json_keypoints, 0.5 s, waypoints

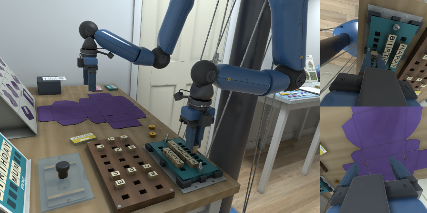R 476 -283 111, 0 0 -100, 0 -100 0, 94. L 255 190 38, 0 0 -100, 100 2 0, 19. Base. Camera 663 676 369, -47 -82 -33, -88 46 9
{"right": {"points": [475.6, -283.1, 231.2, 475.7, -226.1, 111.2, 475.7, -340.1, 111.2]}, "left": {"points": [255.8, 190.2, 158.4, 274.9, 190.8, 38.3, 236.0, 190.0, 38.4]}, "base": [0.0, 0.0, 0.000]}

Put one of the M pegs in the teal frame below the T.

{"right": {"points": [475.2, -282.9, 231.7, 475.4, -225.9, 111.7, 475.4, -339.9, 111.7]}, "left": {"points": [255.5, 188.4, 151.2, 265.8, 188.9, 31.2, 245.8, 188.7, 31.2]}, "base": [-0.2, 0.3, 0.000]}
